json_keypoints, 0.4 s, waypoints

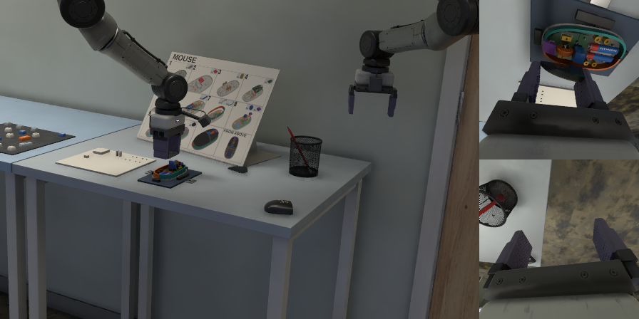R 54 -265 197, 0 0 -100, -43 -90 0, 94. L 214 244 60, 1 0 -100, -71 71 0, 53. Base. Camera -1479 734 542, 89 -37 -27, -36 -93 6
{"right": {"points": [54.7, -264.5, 317.2, 79.2, -213.7, 196.9, 29.7, -316.4, 197.5]}, "left": {"points": [213.1, 243.9, 179.9, 188.0, 270.0, 59.9, 239.6, 218.5, 60.0]}, "base": [0.0, 0.0, 0.000]}

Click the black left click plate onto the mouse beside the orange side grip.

{"right": {"points": [54.6, -264.4, 317.2, 79.1, -213.5, 197.0, 29.7, -316.3, 197.5]}, "left": {"points": [212.7, 245.9, 165.8, 190.8, 267.4, 45.6, 235.3, 223.0, 46.0]}}
